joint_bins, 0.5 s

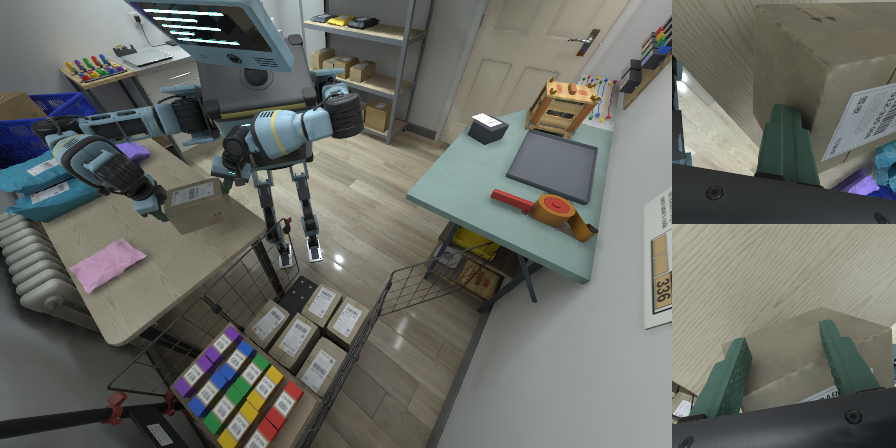R joints 143 78 -110 126 106 -106 131, 328 -387 938, -32 -10 -94, -94 -11 33, 54. L joints 134 -3 -98 109 -81 47 -72, 290 -189 942, -14 -48 -86, -1 -87 49, 0. Torso joints 374. Base. Camera 985 17 1490, -62 16 -77, 27 96 -2

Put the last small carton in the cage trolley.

128 127 128 128 128 128 129 124 128 129 128 128 128 128 128 1 128 129 128 130
